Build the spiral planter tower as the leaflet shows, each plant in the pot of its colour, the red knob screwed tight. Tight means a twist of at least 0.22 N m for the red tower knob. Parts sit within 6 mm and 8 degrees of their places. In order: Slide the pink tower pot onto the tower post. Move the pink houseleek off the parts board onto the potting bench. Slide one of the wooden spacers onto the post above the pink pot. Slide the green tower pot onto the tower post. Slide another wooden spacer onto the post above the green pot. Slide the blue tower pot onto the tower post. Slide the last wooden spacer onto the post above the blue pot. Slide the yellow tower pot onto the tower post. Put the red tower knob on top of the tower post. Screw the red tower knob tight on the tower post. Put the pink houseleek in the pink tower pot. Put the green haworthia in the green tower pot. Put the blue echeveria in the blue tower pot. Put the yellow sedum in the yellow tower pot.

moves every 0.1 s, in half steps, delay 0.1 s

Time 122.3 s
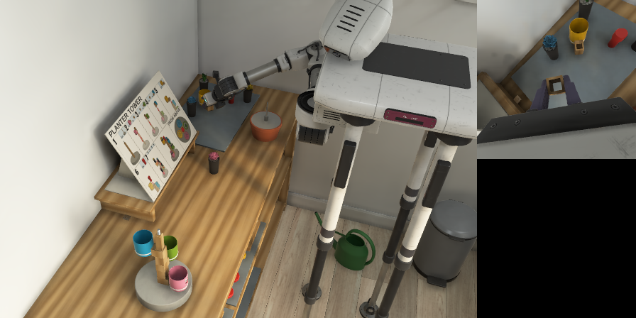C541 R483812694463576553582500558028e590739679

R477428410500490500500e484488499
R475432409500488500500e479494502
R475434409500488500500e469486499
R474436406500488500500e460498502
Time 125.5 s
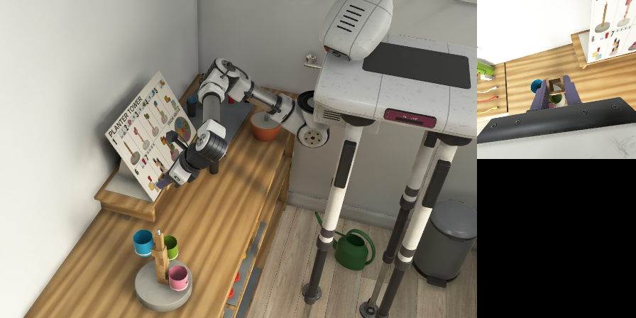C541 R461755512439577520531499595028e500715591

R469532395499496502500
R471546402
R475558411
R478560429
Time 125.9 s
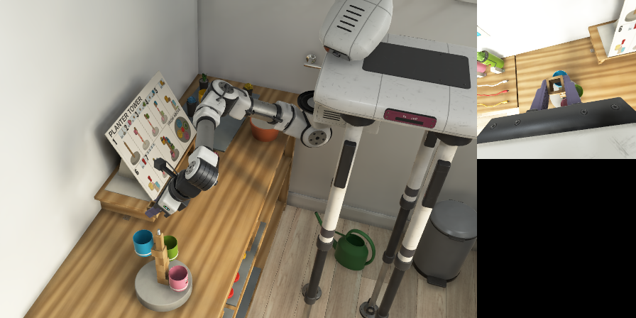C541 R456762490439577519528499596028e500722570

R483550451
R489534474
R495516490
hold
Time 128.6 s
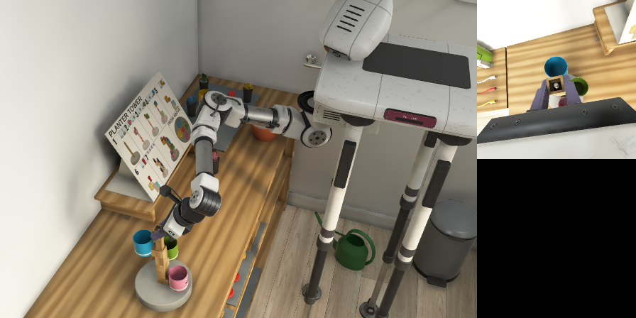C541 R459785492439577518529500596028e495731572

R500550500
R500542500
R500532500
R500516500
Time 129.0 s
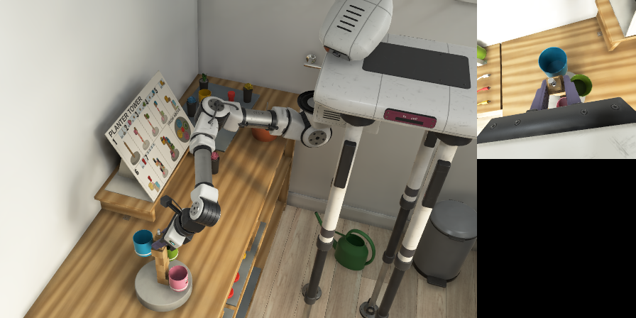C541 R459795492438577518529500596028e494736571

hold
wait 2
R500500500500500500510
R500500500500500500508
hold
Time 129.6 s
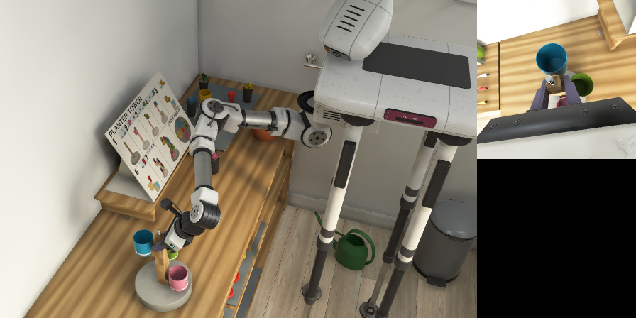C541 R459797492438577518529500596028e494737571

hold
hold
hold
R512496495
R533488489
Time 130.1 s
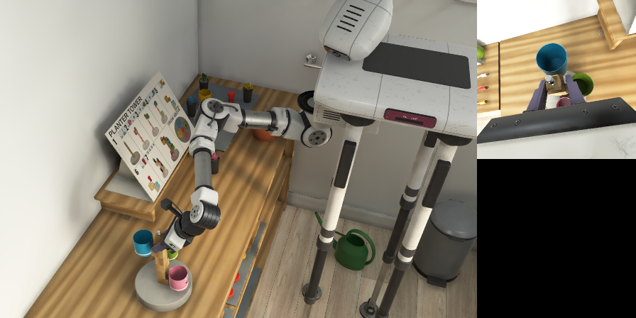C541 R459797492438577518529500596036e494737571

R552478486
R565470492500496500500
R561464518499492496500e500480529
R548460556498486491500
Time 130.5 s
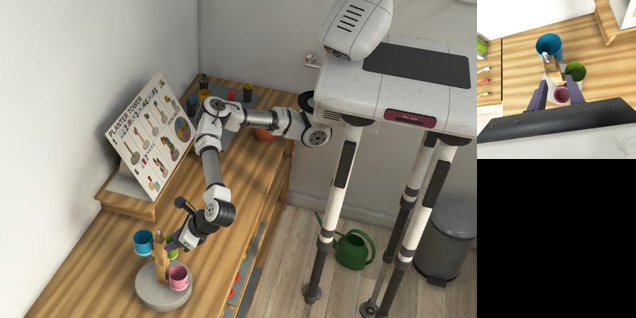C541 R470792491438577517526500596036e495734570

R528464588497482489500
R514476605497480489500
R506486611497480489500
R502492611500478487500
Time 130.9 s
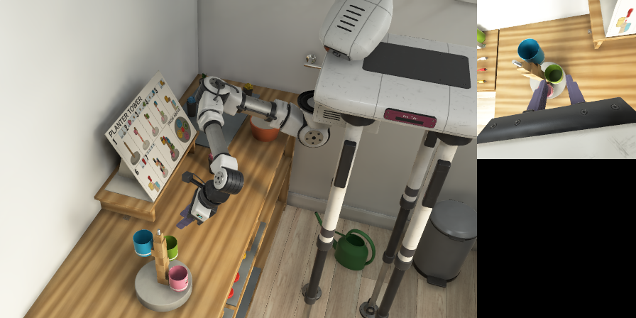C541 R475785509442581508514501599036e494729590

R499498613500478487500
R499502615500480487500
R499504613499480489500
R499504613501480490500
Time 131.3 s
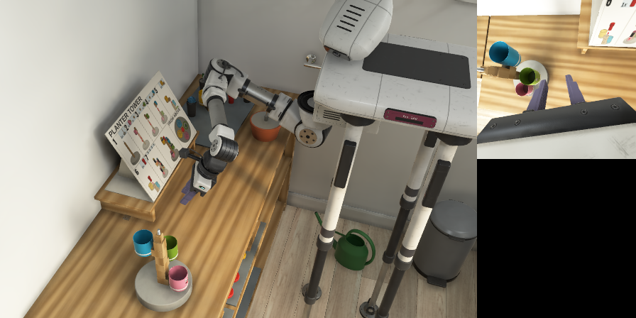C541 R475785532449586499498501600036e498730620

R499504613502478488500e564538626
R498506610502478488500
R500508611502480488500
R502508611503480489500
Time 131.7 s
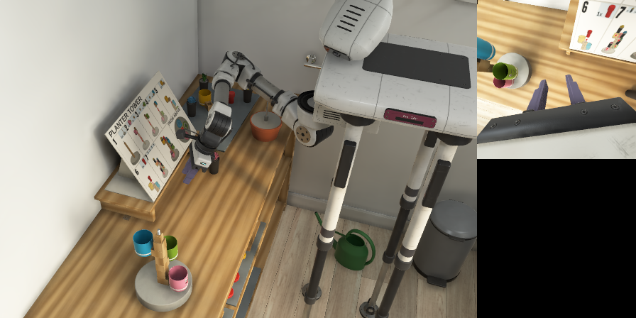C541 R474786556456590492483500598036e511737648

R501508613503480489500
R501508613503480490500
R503508614503480490500
R506510612503478489500e588542554
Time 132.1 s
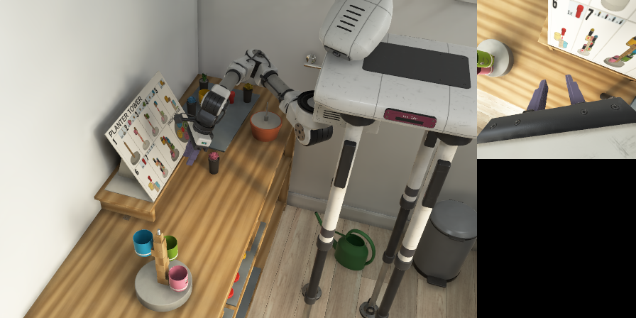C541 R474788579465593488468500595036e530745667

R506510612505478489500e580538541
R506510612505480489500e574534533
R508508613505480489500
R510508614507478490500
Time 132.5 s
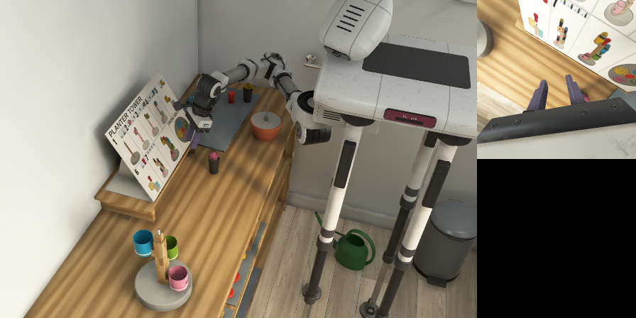C541 R474790603474596486454501589036e547753677

R512508614507478490500
R513508615507480492500
R513508615507480492500
R516506613507478490500
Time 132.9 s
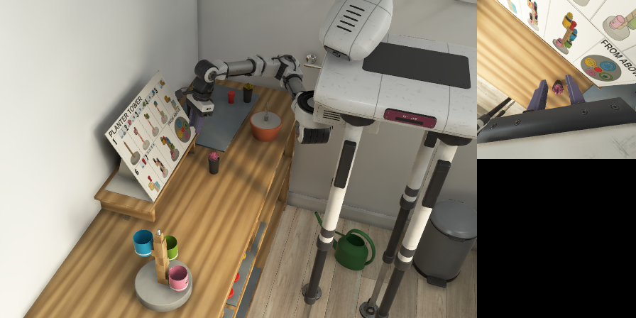C541 R476791627482598487441500581036e560757681

R518506612509478490500
R520508615509480492500e532508503
R520510615509480492500
R520510613509480492500
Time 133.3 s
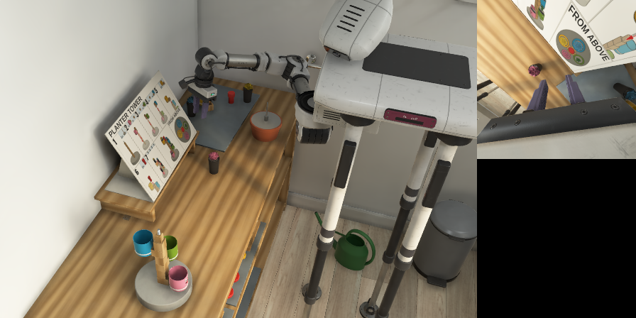C541 R479792651490599490429500571036e569758682

R522512613511478493500e527468500
R522516613511478493500e523460499
R520520615511480493500e517478499
R516524613510480495500e506498500
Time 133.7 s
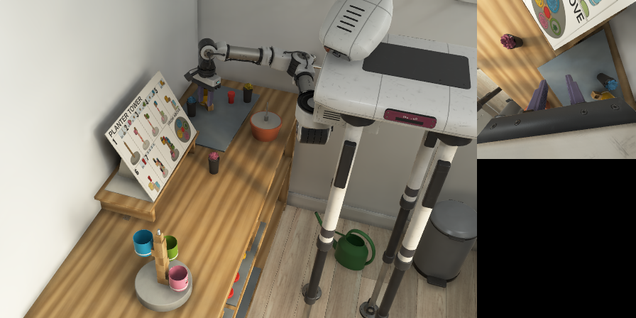C541 R483795675497600495419500559036e574754682

R514530613510478495500e502508501
R511536610510478495500
R507542609512480493500
R501546607512480495500
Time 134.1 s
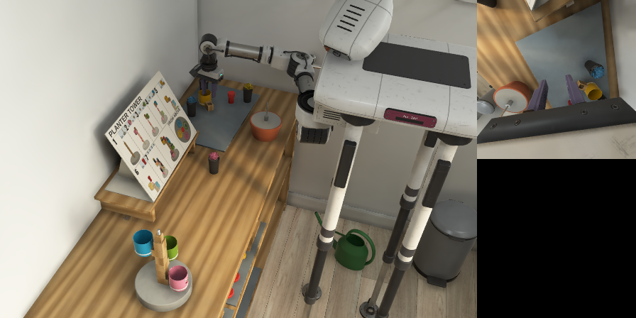C541 R485802698501600501411500546036e574754682

R497548606512478495500
R495550605512478495500
R495552601511478497500
R492552596511480497500
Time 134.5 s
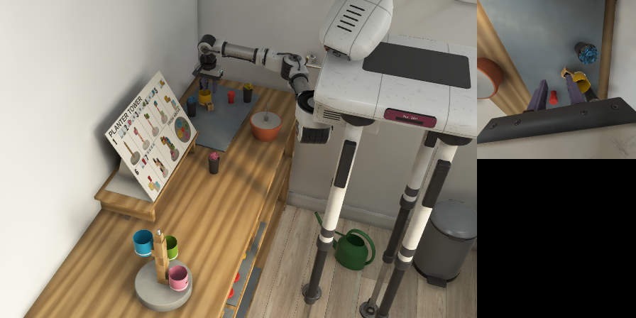C541 R485812721504599509405501532036e568757682

R490546583511482497500
R489534564511486499500
R493522538
R495510515504496501500
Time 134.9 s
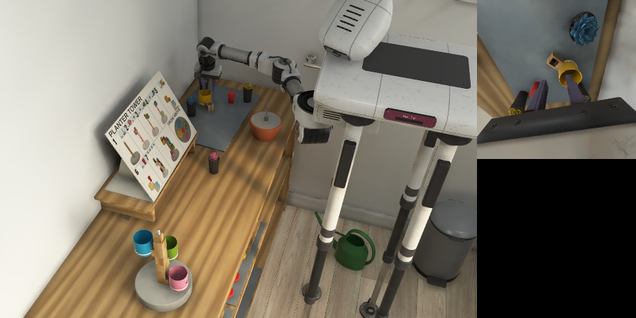C541 R483820737504599516402501521036e560761681

hold
hold
hold
hold
R502514513500502500500
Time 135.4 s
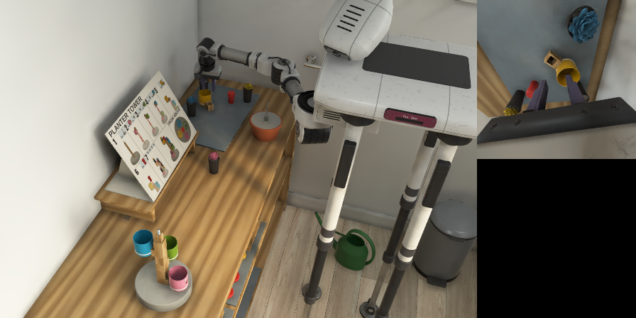C541 R483821737503598517402500520036e559761680

R506530529
R508544536500502500500
R507550533500502500500
R504556520500502500500
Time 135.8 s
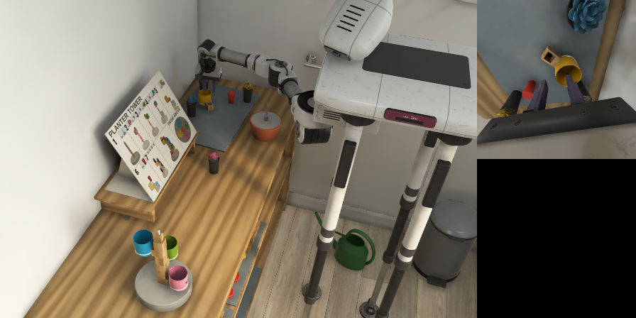C541 R484826742504599517402500521036e555764680

R502558509
R499552502
R500540500
R501522498
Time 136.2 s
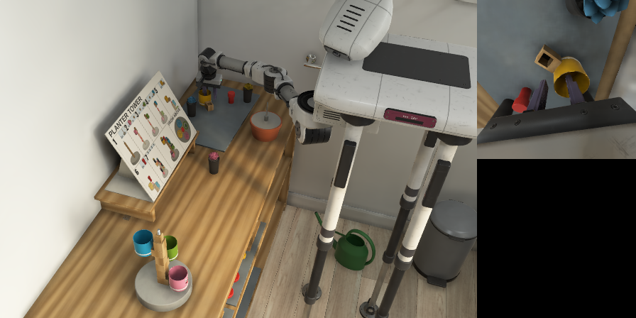C541 R484838745504599516402500522036e552770678

R500508500
hold
hold
hold
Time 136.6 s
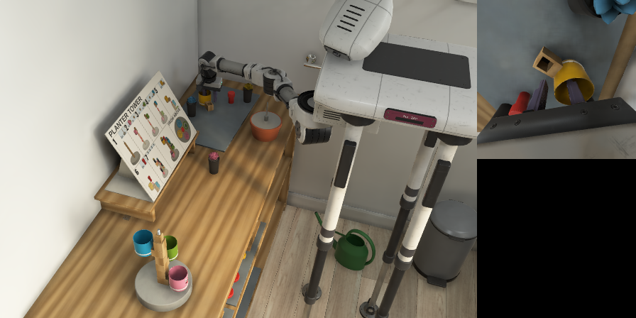C541 R484841745504599517402500522036e551771678

R500500500500500500464
hold
hold
hold
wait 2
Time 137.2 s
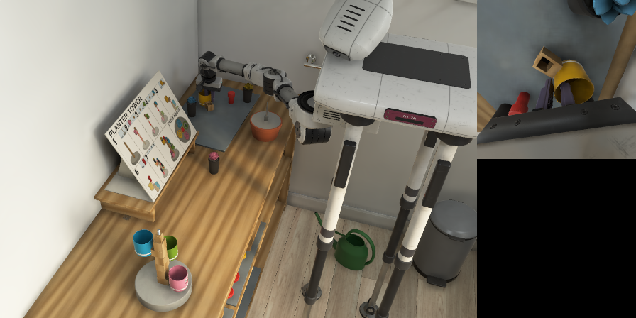C541 R484841745504599517402500522008e551771678

hold
hold
R501486498
R501462498
R506436495
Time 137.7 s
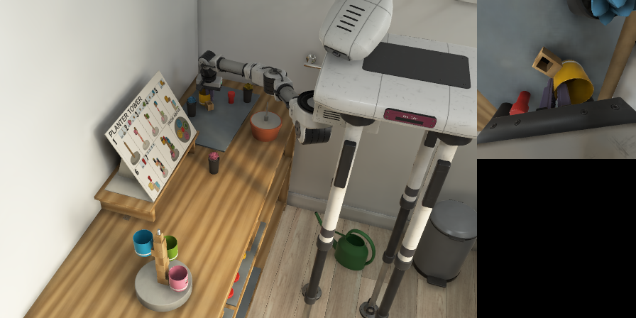C541 R484839745504598517402500522006e552771678

R516418490
R523408473
R525408451e569460514
R521414431e575462508
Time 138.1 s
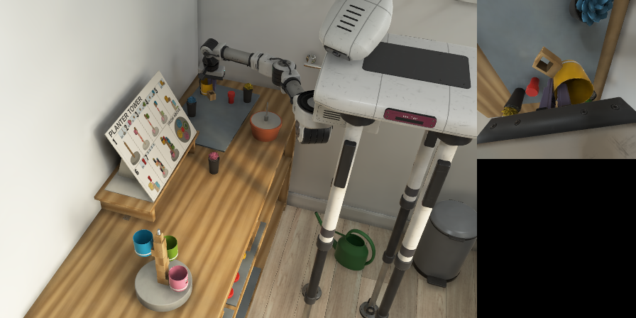C541 R487822741504598517402500522006e560762681

R517422417
R511430407
R507438400498498499500
R504444397498490499500
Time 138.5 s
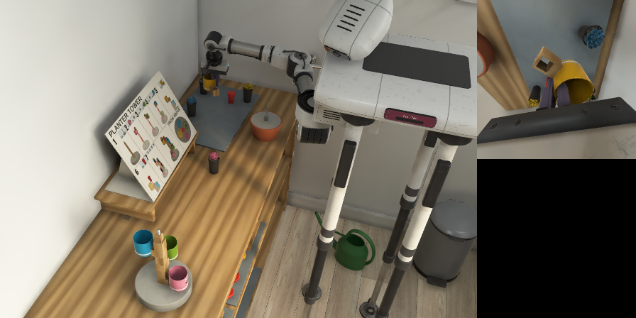C541 R491806723504598518402500522006e573754682

R503448394498478499500
R499452393496468499500
R495454392498462499500
R494458389498460499500
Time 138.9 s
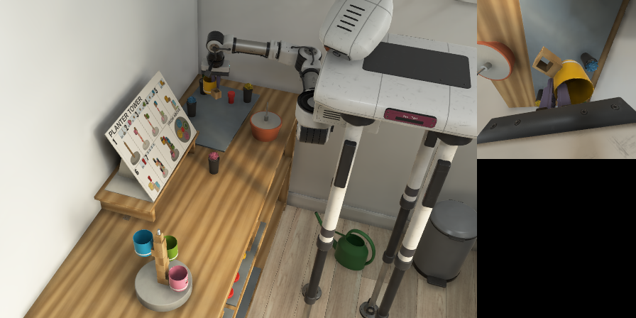C541 R492795702501598518400500505006e581748682

R492460387498460501500e509486497
R492462387498462501500e499490498
R492464387498462499500e490492499
R490466386498460499500e482486499
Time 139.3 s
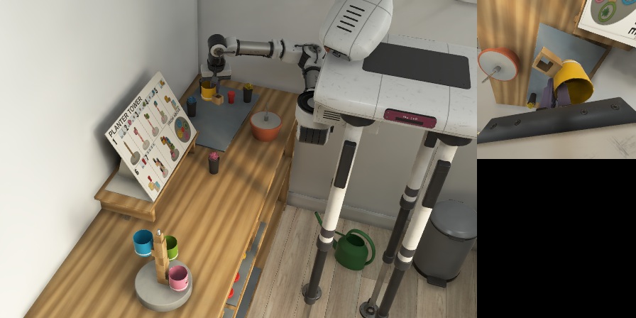C541 R492787678496598517403500477006e584744681

R488468386498460499500
R487470385498460499500
R485470385498460499500
R487472385498460499500
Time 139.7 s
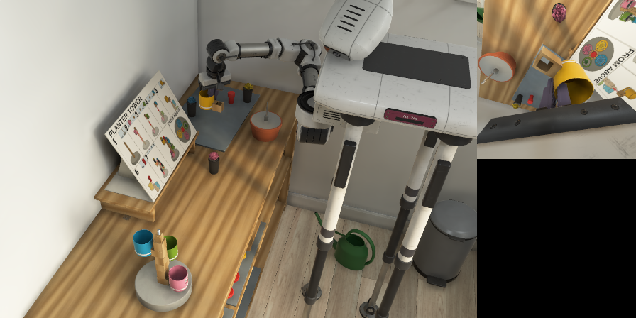C541 R490780655491598515413500450006e579741680

R487472383498460499500
R487474383500460500500
R485476383499460502500
R485478385498462501500
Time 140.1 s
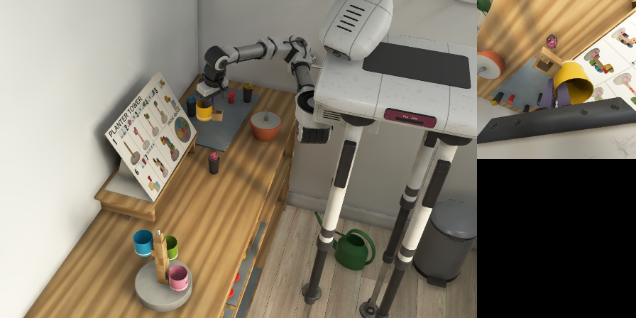C541 R488775631488598513431501428006e568736679

R485478385498462499500
R485478385498460499500
R485480385500460500500
R483482384500462500500
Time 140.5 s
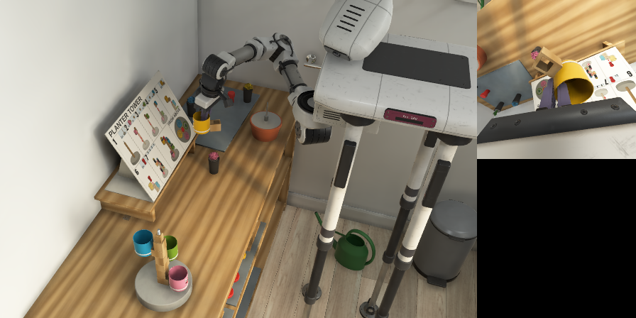C541 R486770606485598508454500411006e551732674

R483482384500462500500
R483484382498460499500
R483484384498460499500
R481486384498462501500
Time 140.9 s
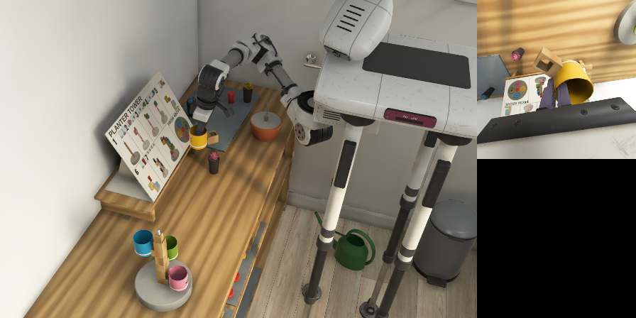C541 R483766582483599504481500402006e533727663

R481488384499462502500
R481490384499460502500
R481490384500460500500
R480492385498462499500
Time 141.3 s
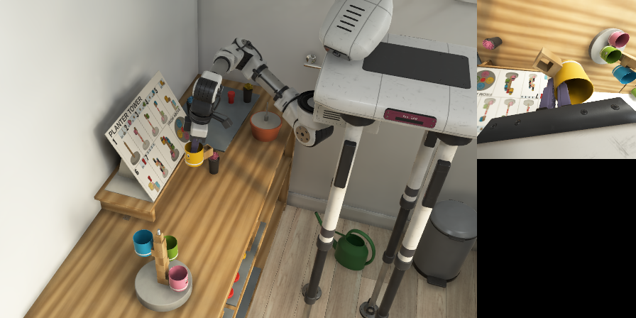C541 R480764557483598499509500400006e516724647

R478492385498462501500
R476494384499462502500
R476496384499460502500
R476498384500464500500
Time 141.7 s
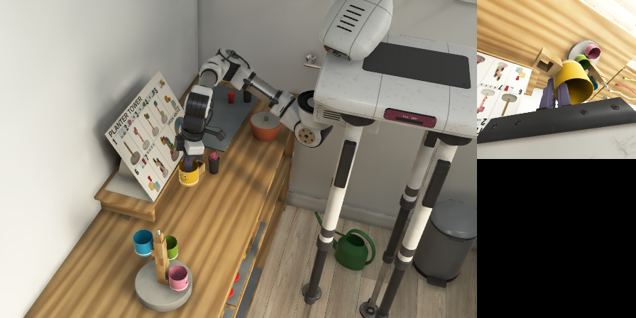C541 R476762533484599494536500407006e503724627

R474502386500468500500
R472504385499476502500
R471506387
R469510388
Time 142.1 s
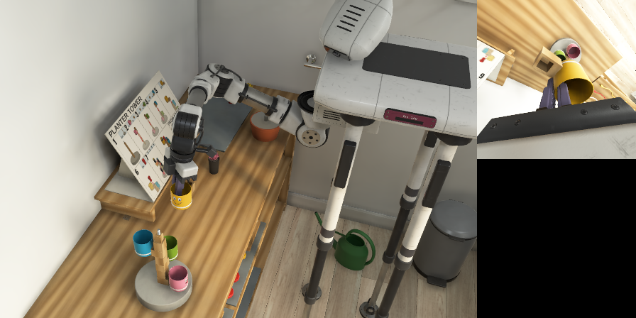C541 R472763509486599491555500416006e496725604

R464514389
R461522394
R459528400
R462528418499500502500
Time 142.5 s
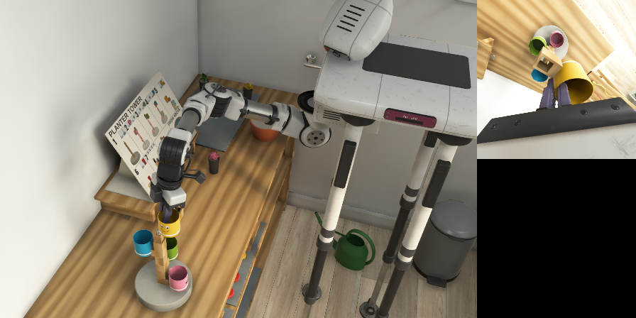C541 R465766486486599491555500417006e495728580

R470524439
R479518465
hold
hold
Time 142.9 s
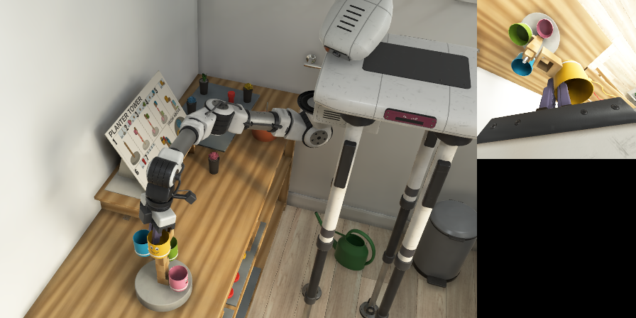C541 R461771474486599491555500417006e497732564

R498500501
hold
hold
R499500502
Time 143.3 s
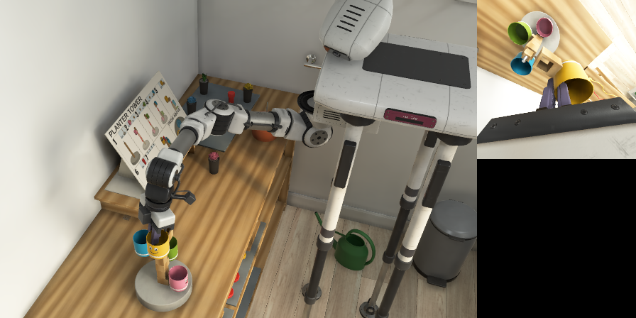C541 R460771474485598491555500417006e497732564

hold
hold
R488500519
R474500536
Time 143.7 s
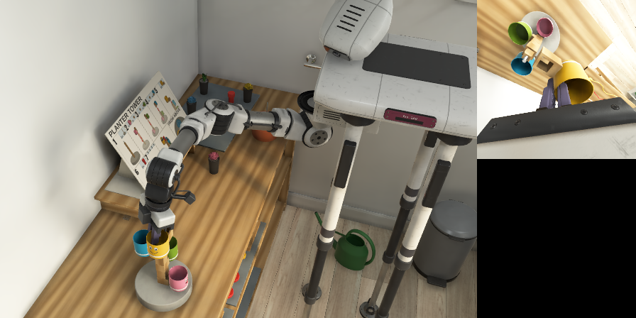C541 R460771474485598491555500417006e497732564

R467502548
R470506543500502500500
R481516528
R492526512
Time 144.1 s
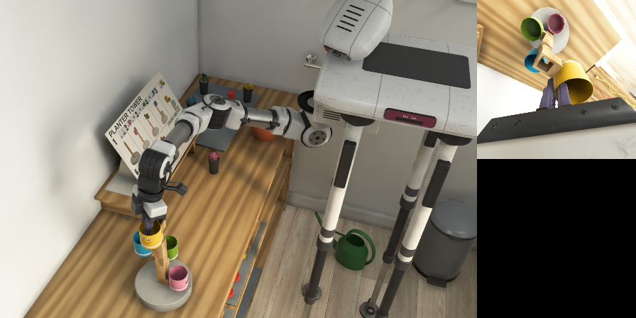C541 R453772483485598491554500416006e495732571

R499534504
R499534502
R500532500
R501528498
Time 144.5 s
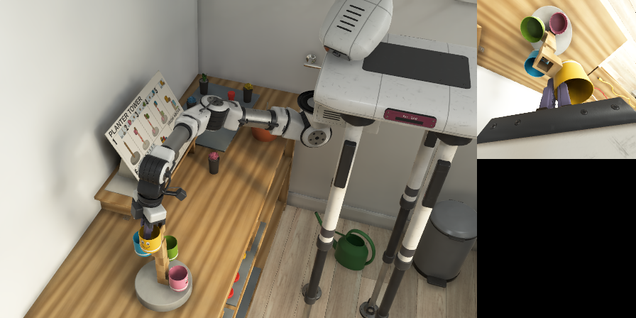C541 R453778484485598491554500416006e494735573

R501518498
R500508500
hold
hold
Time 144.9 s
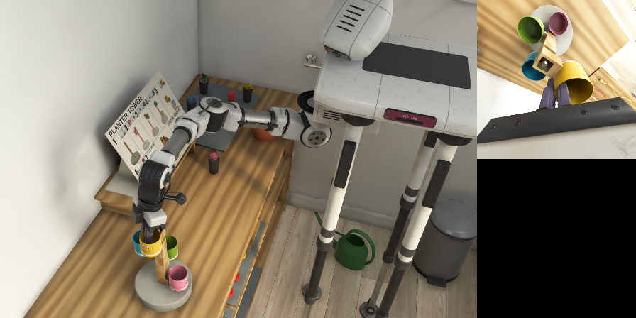C541 R453782484485598491554500416006e493737574

hold
R500508500
R500518500
R500522500
R500518500
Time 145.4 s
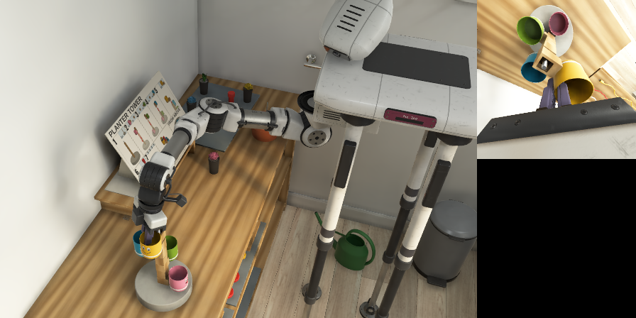C541 R453784484485598491554500416006e493738574

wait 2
R500500500
hold
R500500500500500500530
hold
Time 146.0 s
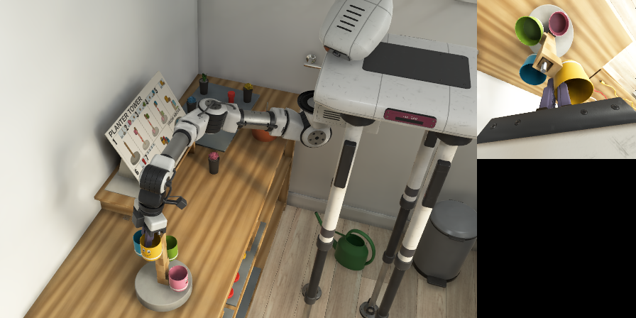C541 R453786484485598491554500416006e492739574

hold
hold
hold
hold
